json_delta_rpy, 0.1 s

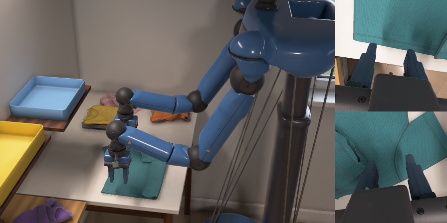R 558 -24 68, 0 0 -100, 100 -1 0, 44. L 531 235 69, 0 0 -100, -100 1 0, 44. Base. Camera 139 1630 1232, 12 -85 -51, -99 -15 0

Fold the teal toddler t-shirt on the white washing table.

{"right": {"position": {"x": 2.3, "y": 0.3, "z": -0.7}, "rotation": {"roll": 0.0, "pitch": 0.0, "yaw": 0.5}}, "left": {"position": {"x": 1.4, "y": 0.2, "z": -0.8}}}
